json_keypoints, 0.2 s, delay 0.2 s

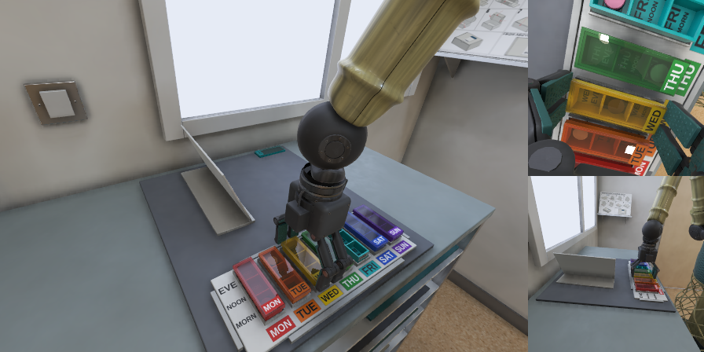R 571 -62 41, 1 1 -100, -95 31 0, 101. Base. Camera 447 229 398, 52 -67 -53, -77 -64 4
{"arm": {"points": [570.4, -63.2, 160.9, 628.7, -81.1, 41.1, 513.5, -43.8, 40.7]}, "base": [0.0, 0.0, 0.000]}

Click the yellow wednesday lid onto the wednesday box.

{"arm": {"points": [570.6, -63.5, 160.6, 634.0, -83.0, 40.8, 508.4, -42.4, 40.4]}, "base": [-0.1, 0.0, 0.000]}
